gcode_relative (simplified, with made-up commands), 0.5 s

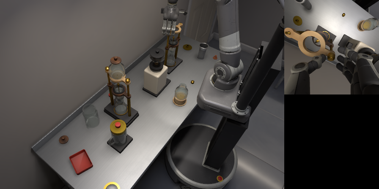R 494 -284 1156, 0 0 -100, -22 98 0, 34, tips 0 -30 176, 30 27 178, 0 28 178, -30 27 178. Base. Camera 123 1011 2064, 26 -59 -77, -91 -41 1

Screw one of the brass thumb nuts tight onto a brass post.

G91 G1 X-0.4 Y-1.4 Z-0.1 A0.0 B0.0 C0.0 S19.2
M100 (thumb) 0.0 4.7 0.0
M100 (index) 0.0 -7.9 0.2
M100 (middle) 0.0 -9.8 0.1
M100 (ring) 0.0 -8.9 -0.3
